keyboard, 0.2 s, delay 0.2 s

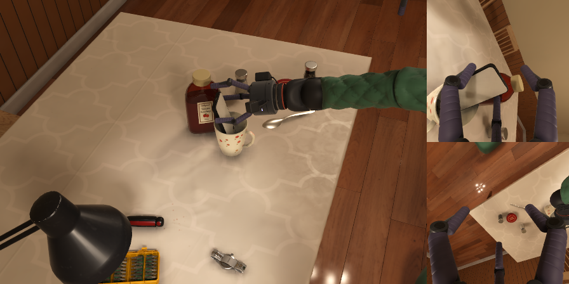R 408 592 993, 0 100 0, -37 0 -93, 102. L -25 801 909, -95 23 20, -22 -97 6, 86. Camera 973, -3 72 69, 100 5 0

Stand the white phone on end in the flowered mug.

L> d6 r2 s1 z16
